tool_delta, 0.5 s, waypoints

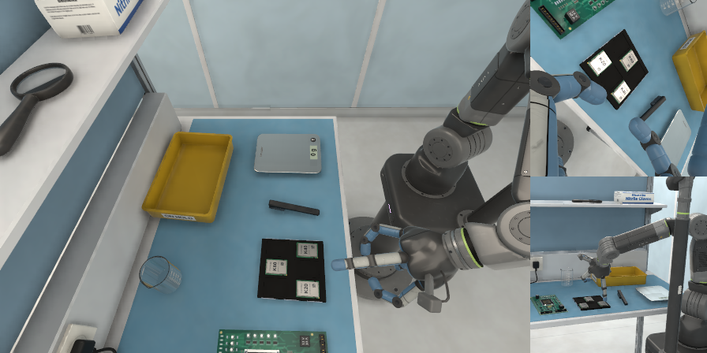R 159 526 139, -70 72 4, -9 -15 99, 38, tips 0 -27 133, 115 0 129, 0 27 133, -115 0 129. Camera 1582, -6 82 57, 100 7 0

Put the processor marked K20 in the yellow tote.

R504493519499509524501t500500500i500500500m500500500r500500500
